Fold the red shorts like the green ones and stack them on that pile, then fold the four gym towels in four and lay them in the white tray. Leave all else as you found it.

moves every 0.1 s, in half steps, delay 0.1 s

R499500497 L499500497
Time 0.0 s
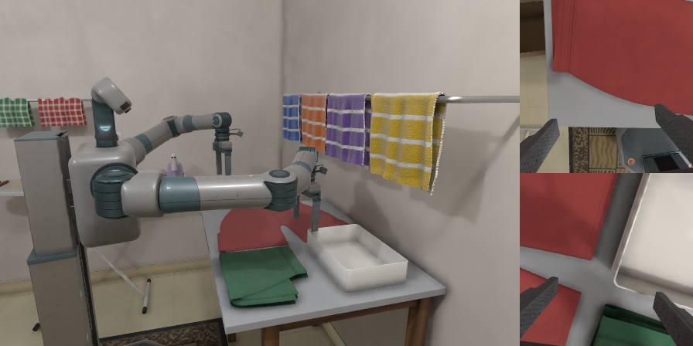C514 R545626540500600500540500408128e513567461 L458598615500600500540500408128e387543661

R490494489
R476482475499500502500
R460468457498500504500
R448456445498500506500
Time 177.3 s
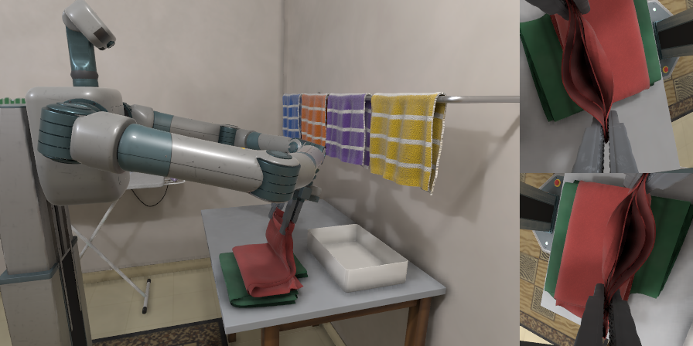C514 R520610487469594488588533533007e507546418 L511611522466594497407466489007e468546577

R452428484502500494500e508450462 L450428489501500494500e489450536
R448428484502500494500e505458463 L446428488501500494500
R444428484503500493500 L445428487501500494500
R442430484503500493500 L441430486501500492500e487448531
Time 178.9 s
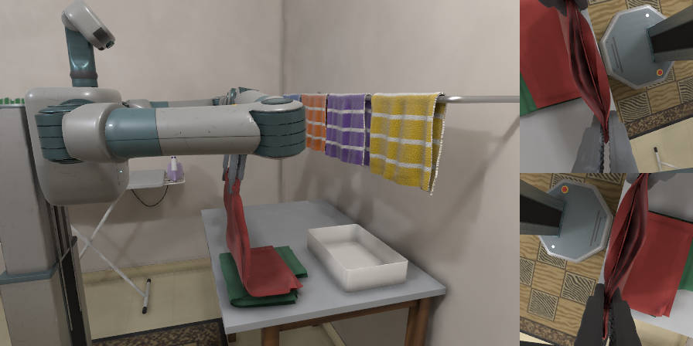C514 R480574477484599494592517534007e508518398 L471574513483599498402483489007e460518595

R455528487 L455530489
R461532490 L460534492
R473524493 L472526494
R485514496
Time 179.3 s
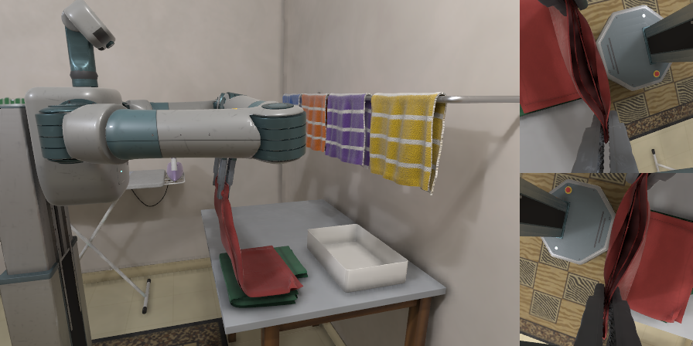C514 R473578475484599494592517534007e508520398 L464578511483599498402483489007e460520595

L494506499
hold
hold
R501504498 L502504501
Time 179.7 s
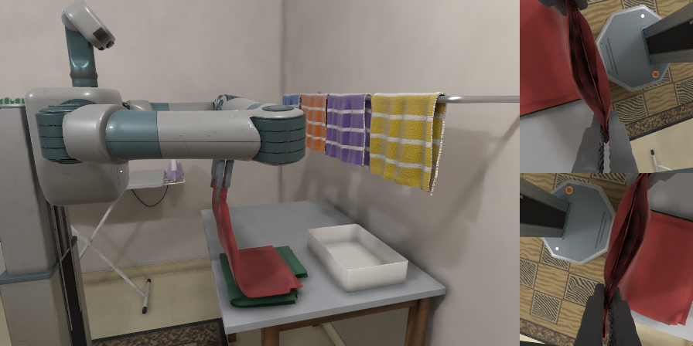C514 R472579475484598494592517534007e508521398 L463579511483598498402483489007e460521595

R508510501 L507510503
R516518503497500501500 L517518505501500503500
R525524507 L525526508
R532528507497500503500 L531530509500500504500e499512502
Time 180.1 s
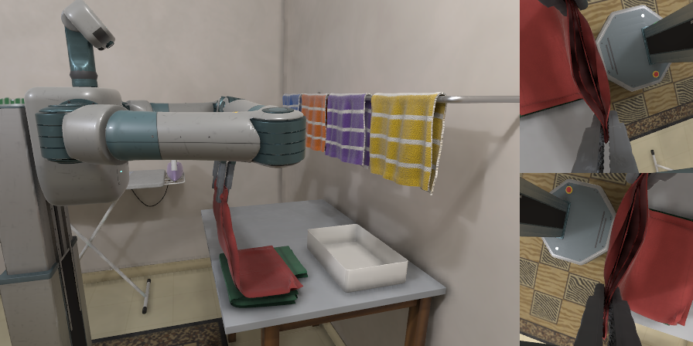C514 R473580475483598494592518534007e508522398 L464580511482598498402482489007e460522595

R535532509498500504500e499514502 L535534511
R538536508498498504500 L536536511500500504500
R540540508498498504500 L538538512500500504500
R544542510498500504500 L543542512500500504500
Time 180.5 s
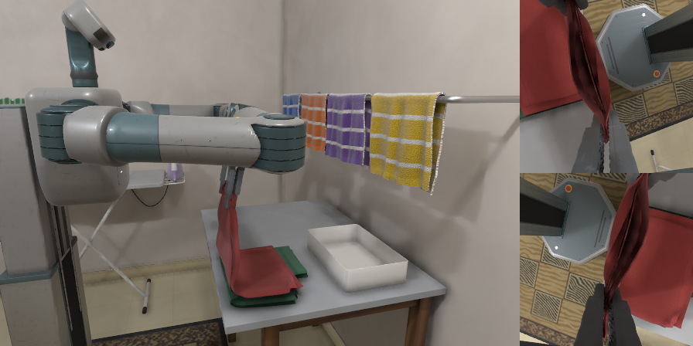C514 R479585476481598493592521534007e508525398 L470585512479598498403479489007e460525595

R545544511497500503500 L546544513500500504500
R547546512497500503500 L546546513500500504500
R549548512496500505500 L548548514501500507500
R552548511498500506500 L550550515501500507500
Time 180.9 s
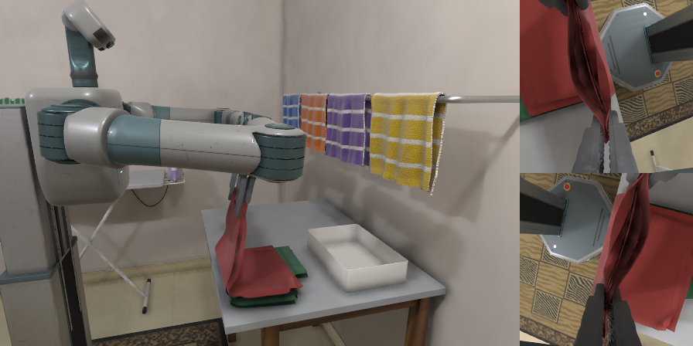C514 R487593478478597491591524534007e508530399 L478592514476597497404476489007e460530594

R552550511497500507500 L550552515501500507500
R552552511497500507500 L551554513499500506500
R552554511497500507500 L551554513499500508500
R551554513497498507500 L550554515499500508500
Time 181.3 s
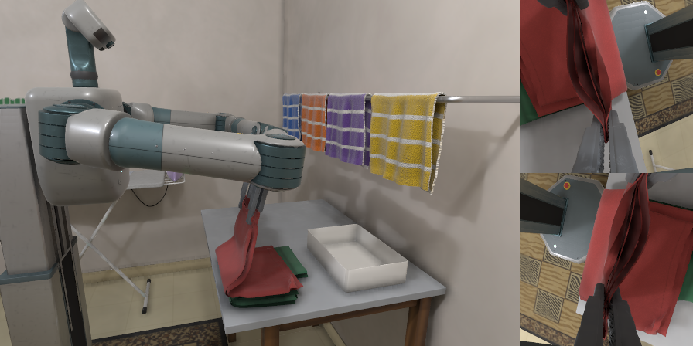C514 R495600480473596489590529533007e508535402 L487601516471596497405471489007e462535591

R551554513497498507500 L552554516501500509500
R554554512497500507500 L552554516501500509500
R554554512497500507500 L552554516501500509500
R554554512497500507500e498518545 L550554515499500508500
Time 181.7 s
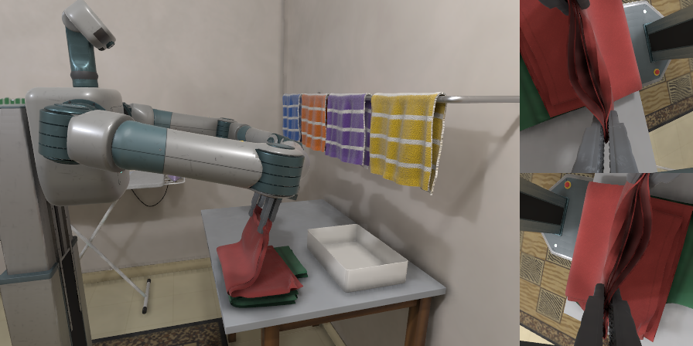C514 R504609482468594488588534533007e508540407 L496609518466594496407465489007e464540587

R552552511497500507500 L550554515499500506500
R549552512495500507500 L550552515499500506500
R549550512496500505500 L550550515499500506500
R549548512496500505500 L546548513499500506500
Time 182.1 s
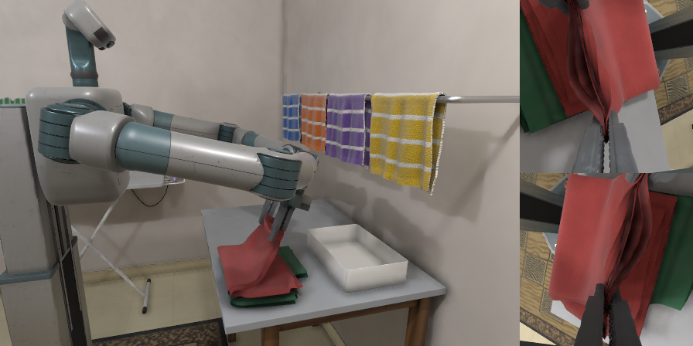C514 R513618485463592486586539532007e508544414 L504617521461592495409461489007e467544580

R548546510498500506500 L545546513499500506500
R544544510498500506500 L543544512500502504500
R540540508498500504500 L541540511500502504500
R537536509498498504500 L536538511500500504500
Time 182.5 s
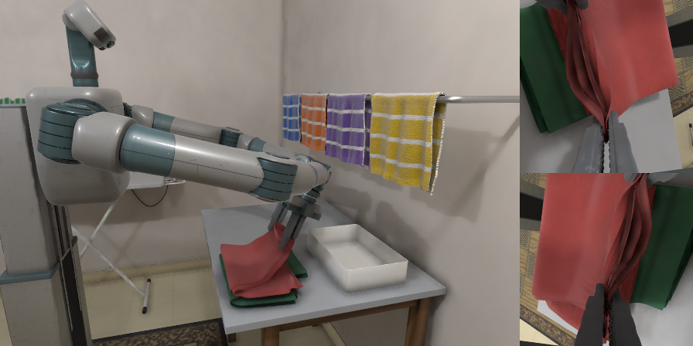C514 R521625487460590485584543532007e506548423 L512625523457590495411457489007e470548572

R535534509498498504500 L535534511500500504500
R532532507498500504500 L533532510501500503500
R530530506497500503500 L531530509501500503500
R526524505 L525526508
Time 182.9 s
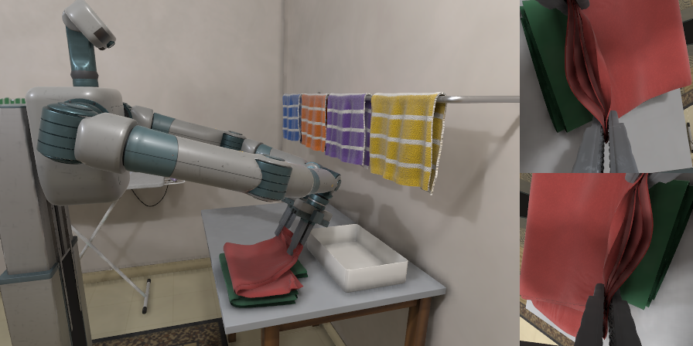C514 R528631488457589484583546531007e504551433 L519631524454589495412454490007e473551561

R516516503
R506508501 L506508502
hold
R496500498500500500500
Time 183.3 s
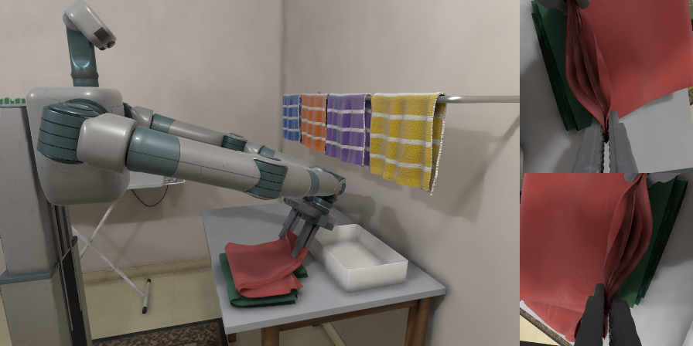C514 R531633489456588483583547531007e502552441 L522633525453588495412453489007e474552554

R496500498 L496500500
hold
hold
hold
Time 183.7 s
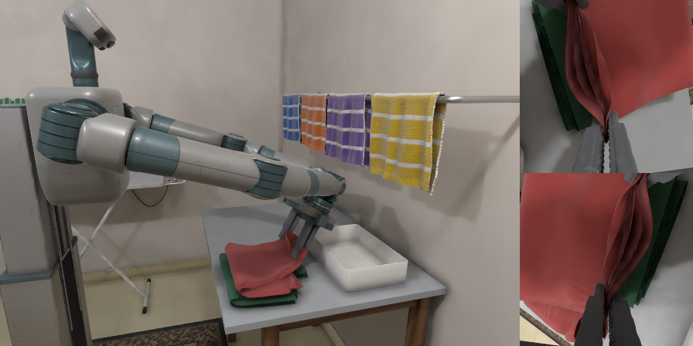C514 R531633489456588483583547531007e502552441 L522633525454588495412453489007e474552554

hold
hold
L496500500
R495500496
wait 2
L496500500
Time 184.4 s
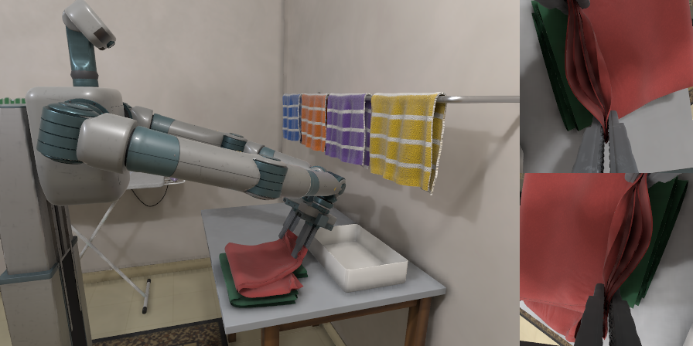C514 R531633489456588483583547531007e502552441 L522633525454589495412453489007e474552554

hold
hold
R498502499500500500506 L497502501499500502506
R501504498500500500519 L499504502499500502519
R502506501 L500506500
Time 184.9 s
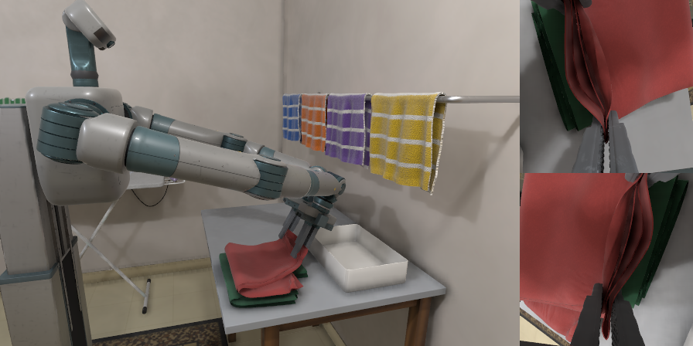C514 R531634489456588483583547531014e502552440 L522633525454588495412453489010e474552554

R504504502 L504504500501502498500
R515500506502500494500 L514500504502502494500
R527492507505500489505 L527492507503502488505
R541482511508500482500 L538482512502500481500
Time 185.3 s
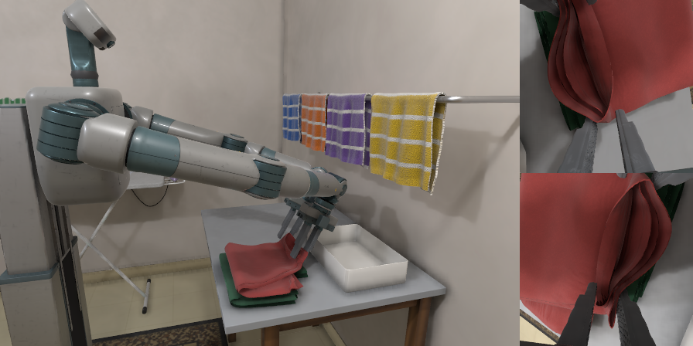C514 R532634489457588483583547531026e502552443 L523634525454588495412453490026e475553551

R547474512509500478500 L546474513502500475500e504464526
R551462513510500472500 L550462515504500471500
R550452515512500468506e523452457 L550452515503500467507
R543446507513500464500e526448430 L540446513505500463500
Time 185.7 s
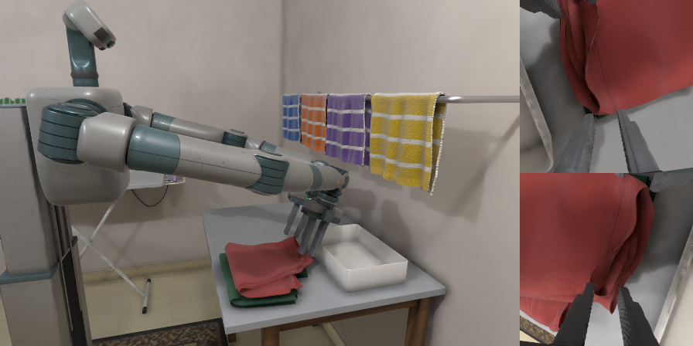C514 R539631491465593487587537533031e504548439 L530631527463593496408463489031e475548555

R530442500516500463505e525450411 L526442511504500460505
R515442491516500463500e521454396 L510442513505500459500
R504442485517500461505e517456394 L496444515505500459504
R496444479516500463500 L486446518504500460500
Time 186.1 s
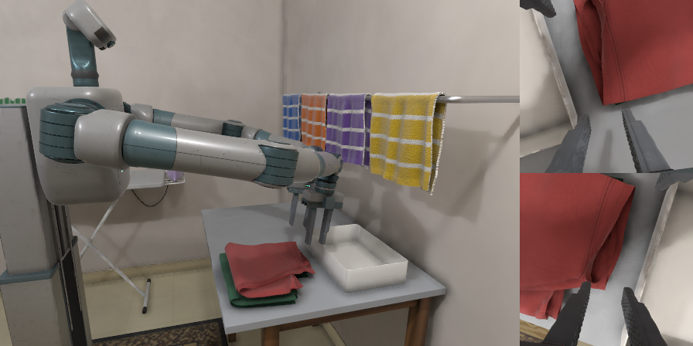C514 R546622492486599494592516535042e508540424 L537622529484599499402484489043e472540571

R487450475514500467503 L477450518504500465503
R481456472512500472500 L471456518503500468500
R477464473510500476500 L468464514502500475500
R482476481 L475476509501500483500
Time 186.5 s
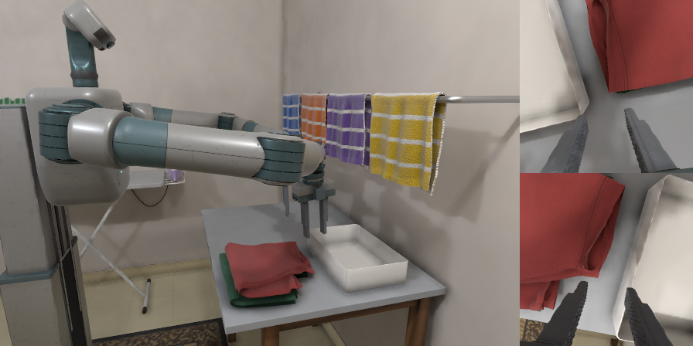C514 R545612488510599503593490535050e509534407 L534612533509600502401510489050e464534588

hold
hold
R499502497500500500500
hold
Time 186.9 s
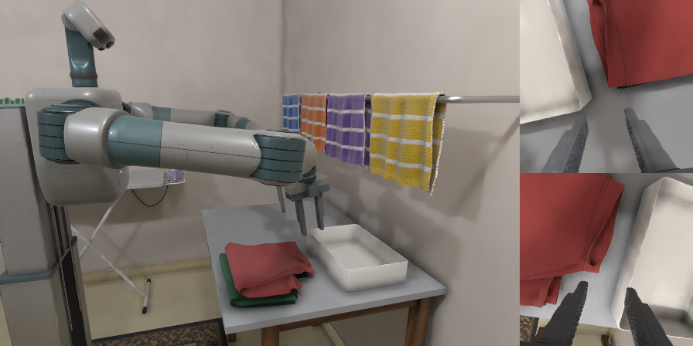C514 R543609486516599506592483535050e508532401 L531609534517598502402517489050e461532593

hold
L496500500
R490508502499502502492
R477524508499504506500
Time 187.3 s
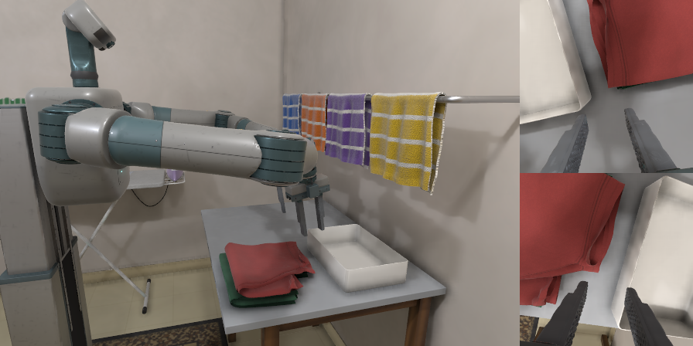C514 R543609485516599506592483535050e508532400 L531609534517599502402517489050e461532593

R460546511498508510485
R449562513496510514500
R444572513496512515488
R442582512495512517500
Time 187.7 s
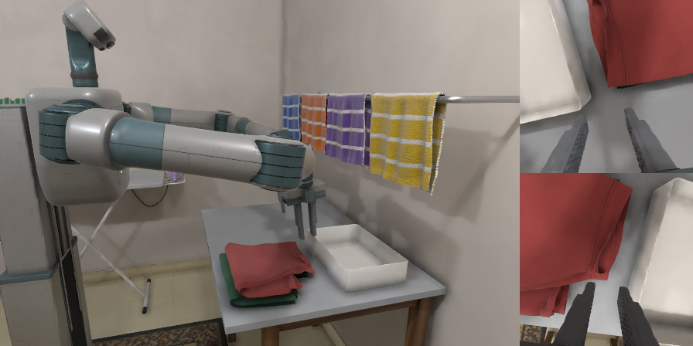C514 R539613487513599505594487532031e508536403 L531609534517599502402517489050e461532593

R446586509495512517495e494544530
R449586507496510514500
R459580504
R469572502498502504500
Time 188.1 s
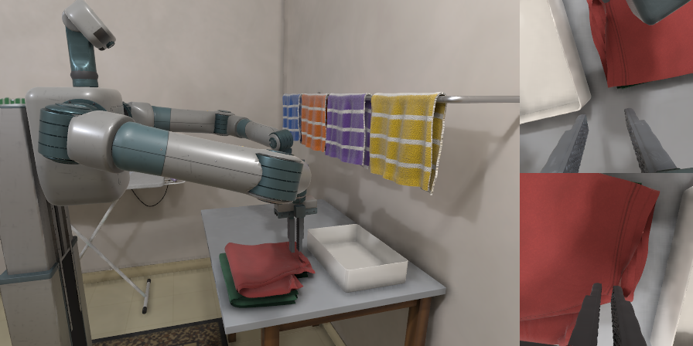C514 R529629489502600501597498525014e507544408 L531609534517599502402517489050e461532593

R484556502
R504534502
R522516505
R536504507
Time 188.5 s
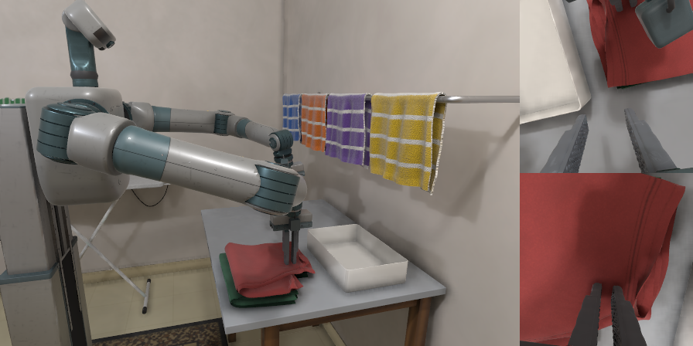C514 R526639489500600500597500524014e506550410 L531609534517599502402517489050e461532593

R544502510
R548502510
R550502511
R553502509
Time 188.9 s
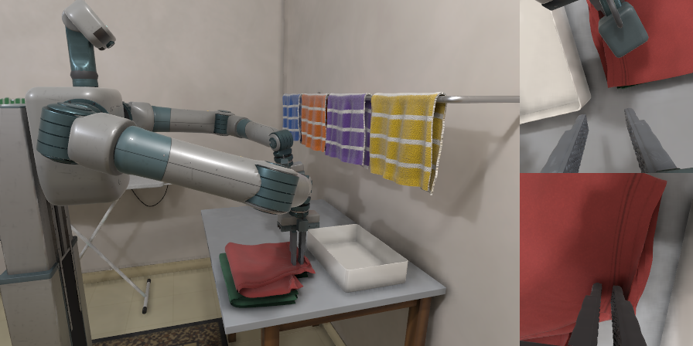C514 R533640491500600500597500524014e506551413 L531609534517599502402517489050e461532593

R552502511
R548502510
R543502507
R536502507
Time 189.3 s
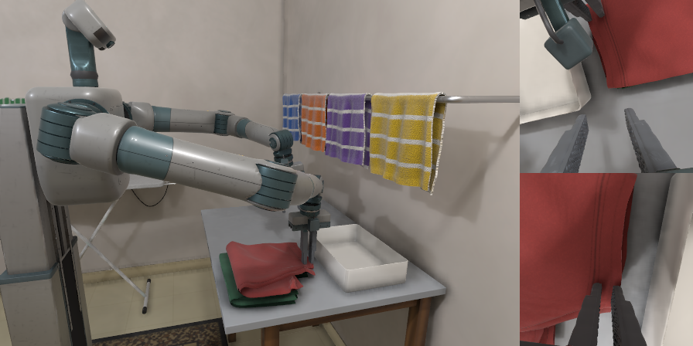C514 R542640493500600500597500524014e506551419 L531609534517599502402517489050e461532593

R528488506502500496503e502486520
R518464503503502493500e508470501
R512442503503500488506
R506432501504500486500
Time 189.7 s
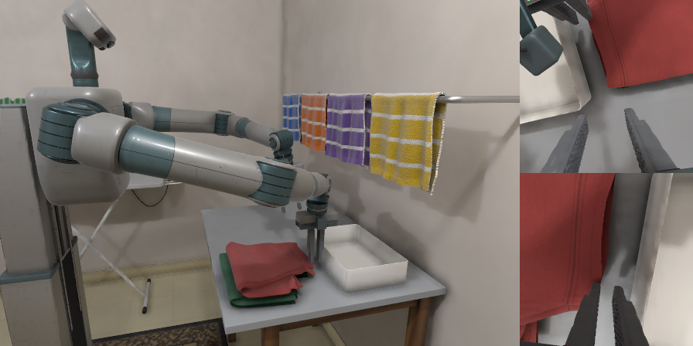C514 R548638494501600501597499524017e506549421 L531609534517599502402517489050e461532593

R503442499503500488500
R501464498
hold
R500496500
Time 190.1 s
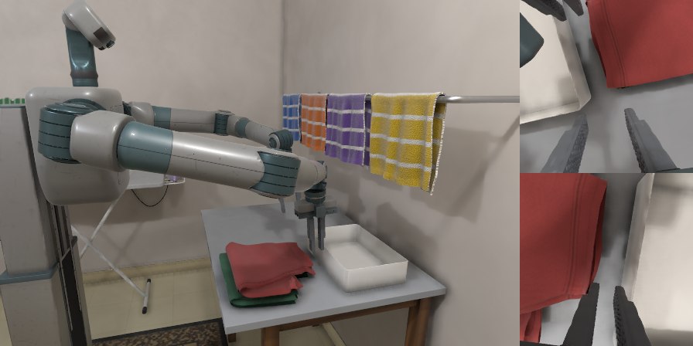C514 R549628494508600502597492524020e508543417 L531609534517599502402517489050e461532593

hold
hold
hold
hold
R492480499501500494504 L499486506502498494500
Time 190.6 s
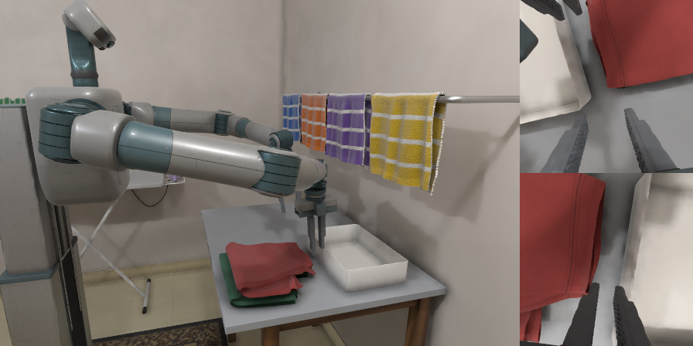C514 R549628494508600502597492523020e508543417 L531609534517599502402517489050e461532593

R490460498503500488509 L501472513502494490500
R486438496505500483500 L500456520503492484500
R482426497506500481507 L499448523504490480500
R479414498505500478500e507446468 L499438523505490478500
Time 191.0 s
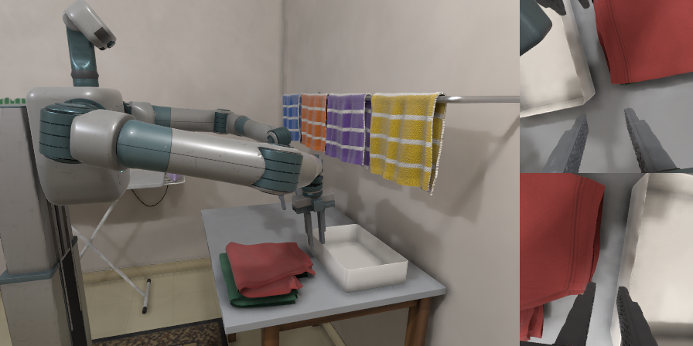C514 R548622494513599503596486523029e508540413 L532605536521598503403522486050e459530596

R479408498505500478507 L501432524504490476500e480464526
R484400497506500476500 L502426520505490474500e481460524
R484394497507500475507 L504420517505488474500e482454521
R488386497507500473500 L503414508504492480500
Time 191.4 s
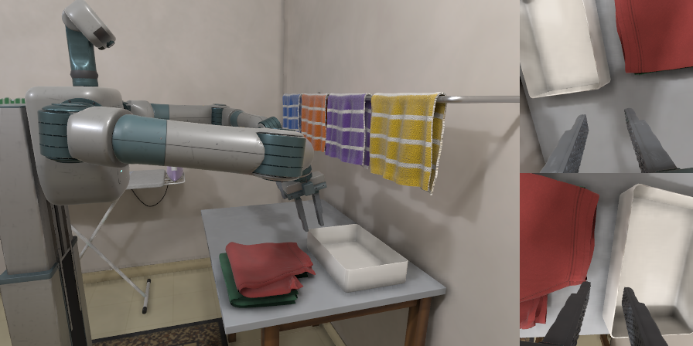C514 R545607494527596507593473523043e509531407 L532594540535594507408535481050e455525601

R494380499505500474500 L505408504504496486500
R498378499504500480500 L504402502503498493500
R500376500504500486500 L502400501502500494503
R500376500502500490500 L502396501501500494500
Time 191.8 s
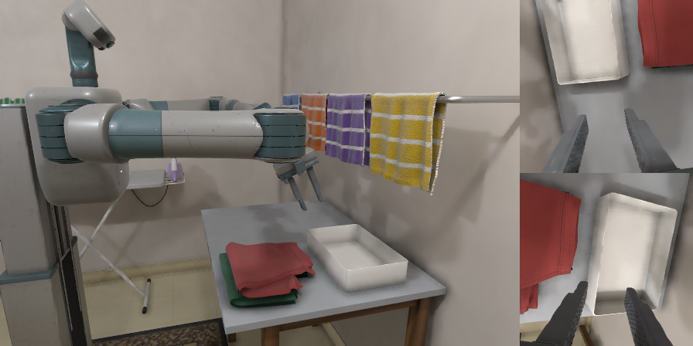C514 R544587494541591510588458522050e509520403 L533578542543589511413545479050e453517603

R500374500502500490503e493422501 L502396501501500492500
R500374500501500492500 L502394501501500492500
R500372500501500492500 L501392498503500493500
R500374500501500492500 L501392498503500493500e497438488
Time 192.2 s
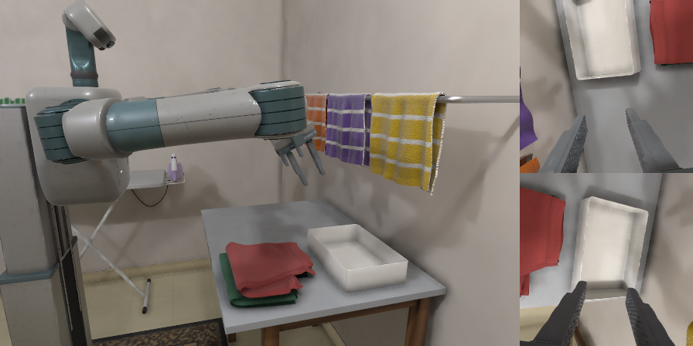C514 R545565494546588511585452521053e508508401 L534561542547588511415548479053e452508603

R500378500501500492500 L501392498503500493500e495436487
R501382498503500493500 L502394501
R503386499503500493503 L500394500501500494503
R502390501501500492500 L500400500501500494500
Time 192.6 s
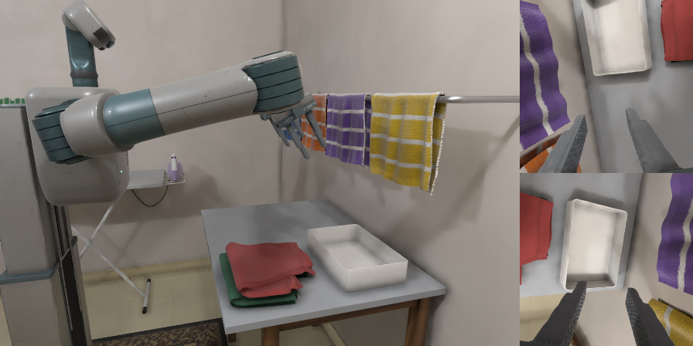C514 R545544494550586512583448520053e506497402 L534542542550585513417552480053e451498602

R502396501501500492500 L500404500501500492500
R502404501e483444510 L500410500
R503412499502500494500 L499416497502500494500
R503420499502500494500 L499424497
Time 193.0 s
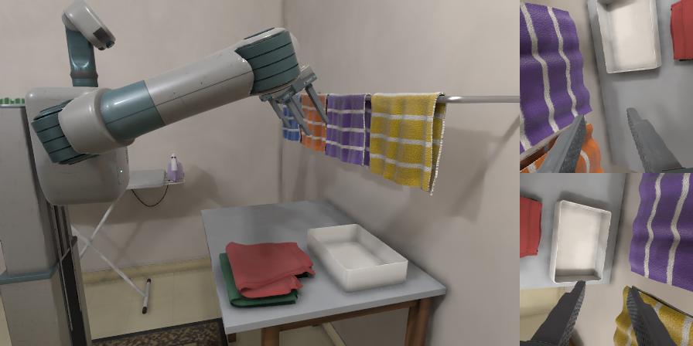C514 R546526494554583513581445520056e503488403 L535525542554583513419555480056e449490600

R501432498 L499436497502500496500
R500456500500500496500 L498456499
hold
L498494499501500498500
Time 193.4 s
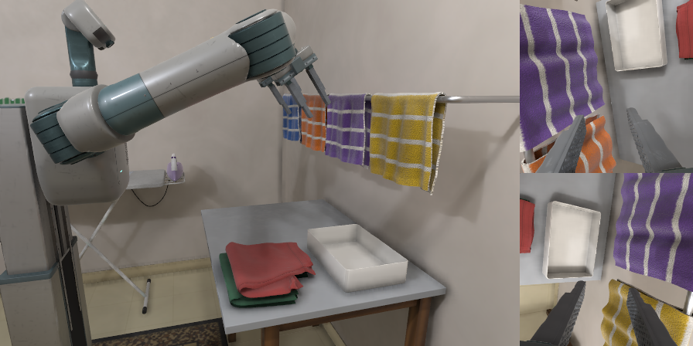C514 R546513494556582514580443520056e501481403 L535514542555582513420557481056e449484598

hold
hold
hold
hold
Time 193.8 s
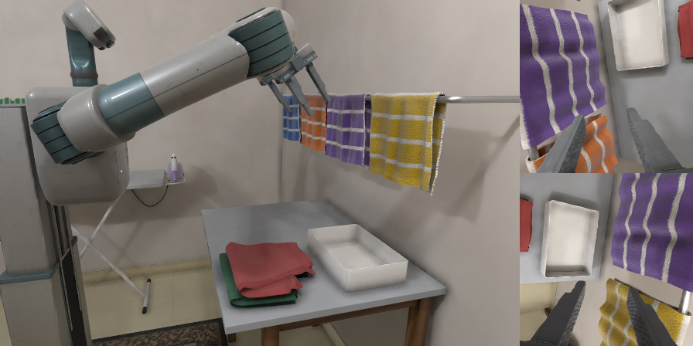C514 R547513495556582513579442520056e500481404 L535513542556582514420557481056e449484598

R497500497
R496492498e499490502 L498492499e500484496
R496478498e498476504 L498478499e500470496
R496460498e498460504 L496458498e500454496
R496444498e499448506 L496444498e502446494
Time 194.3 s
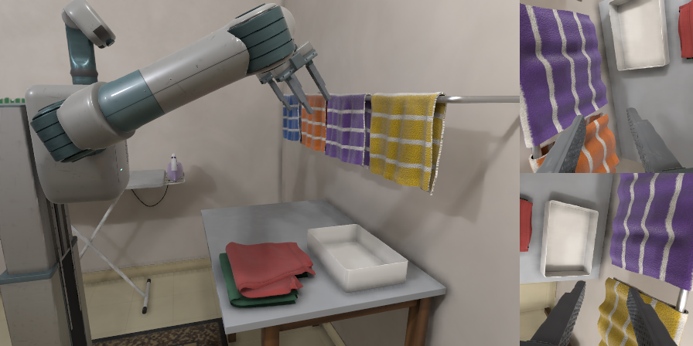C514 R547510494556582513579442520056e500479404 L535510542556582514420557481056e448482597

R496436498e499442506 L496438498e503442493
R496438498e499442506 L496440498e505444493
R498444499e500446504 L496446498e504446495
R498448499e500448504 L498450499e503448497
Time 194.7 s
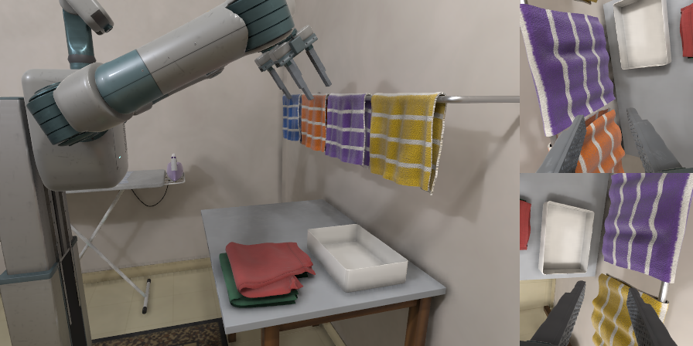C514 R546500494556582513579442520056e500470404 L535500542556582514420557481056e448472597

R498452499e500448504 L498452499e503448497
R498452499e501450503 L498452499e503448497
R496460498e504452502 L496460498e504452500
R497474497e504468502 L496474498
